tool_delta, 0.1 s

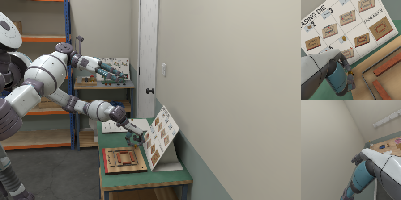R -148 294 1325, 84 43 32, 37 -2 -93, 119, tips 21 -14 152, 30 130 154, 6 130 155. L -68 880 1782, 1 100 0, -99 1 -14, 2, tips 25 -42 133, 27 -73 135, 9 -56 79. Base. Camera 1729, 1 30 95, 100 -3 0

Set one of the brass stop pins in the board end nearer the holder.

R500500500t500500500 L500500504500500500498t501494498i501506497m500500500 B500500500
